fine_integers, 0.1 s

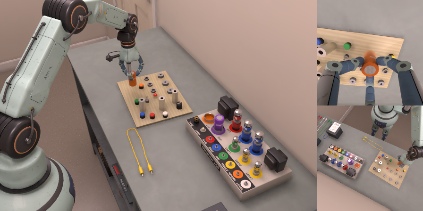R 487 339 113, 0 1 -100, 51 86 1, 29, tips 0 -23 146, 20 12 146, -20 11 145. Base. Camera 84 -777 951, 32 68 -66, 89 -46 -4
48718,33924,11301,8265,30283,93,2941,0,-2285,14573,1960,1153,14593,-1955,1119,14518,0,0,0

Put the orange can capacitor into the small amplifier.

50665,30117,12601,9577,29891,91,1460,0,-885,13973,260,53,13693,-354,219,13818,-3,1,0
